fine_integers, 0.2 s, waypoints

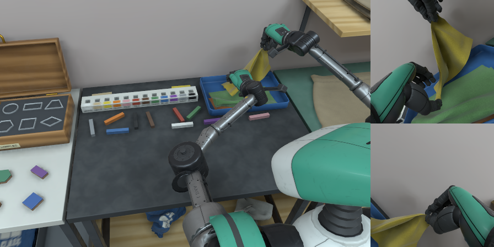R 851 -140 999, 54 0 -84, 81 27 52, 0, tips 16 36 123, 22 48 125, 5 45 124, -12 47 122, -28 49 109. L 779 -36 865, 47 -1 -88, -88 1 -47, 41, tips 15 -19 125, 21 -75 126, 4 -75 126, -13 -75 122, -28 -77 109. Base. Camera -76 343 1593, 69 -13 -72, -18 -98 1
85144,-13984,99880,16021,21041,4678,0,1612,3612,12292,2195,4826,12503,487,4465,12430,-1221,4658,12182,-2760,4880,10897,77859,-3590,86520,-19341,19591,-4945,4060,1506,-1902,12453,2107,-7458,12585,387,-7466,12573,-1258,-7488,12158,-2775,-7713,10916,0,0,0

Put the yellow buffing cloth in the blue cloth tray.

85146,-13989,99883,16023,21041,4681,0,1939,6756,10714,1783,2709,11459,475,3661,11977,-1221,4656,12184,-2738,4903,10876,77859,-3581,86512,-19342,19592,-4943,4040,1523,-1922,12482,2104,-7477,12588,389,-7484,12578,-1261,-7473,12156,-2770,-7698,10916,1,-3,1
